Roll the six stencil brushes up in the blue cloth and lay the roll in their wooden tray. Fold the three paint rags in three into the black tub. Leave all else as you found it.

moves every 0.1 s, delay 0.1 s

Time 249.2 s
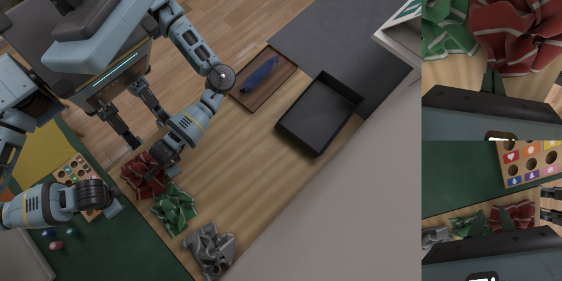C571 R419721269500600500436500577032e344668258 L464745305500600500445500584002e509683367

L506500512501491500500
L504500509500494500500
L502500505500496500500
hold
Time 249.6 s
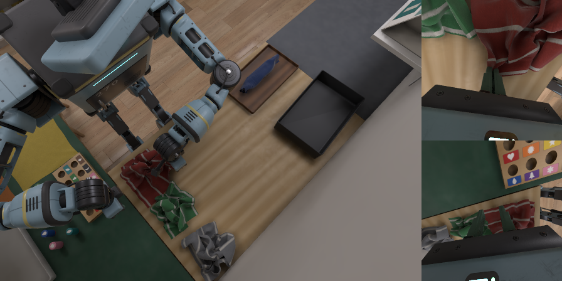C571 R420721269500600500436500577032e344668258 L466745310500600500434500575002e513684371

hold
hold
hold
R503506505500501500500
R507512510500502500500
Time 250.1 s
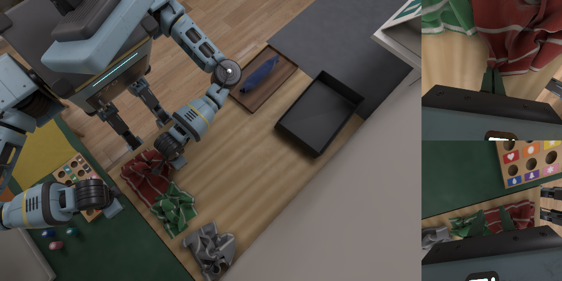C571 R419721269500600500436500577032e344668258 L467745311500600500433500574002e513684372

R510519514500503500500
R513522517500504499500e516508497
R514524519500504499500
R513523518500504499500
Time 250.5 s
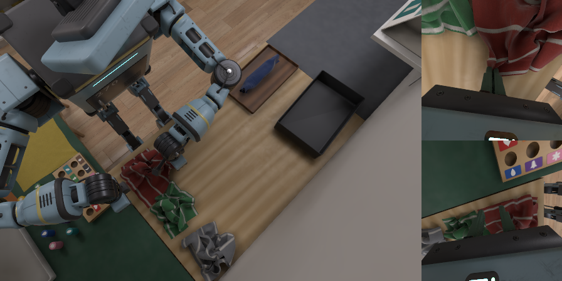C571 R424729275500600500440500580032e350671257 L467745311500600500433500574002e514684372

R510518515
R507513510500502500500
R504507505
hold
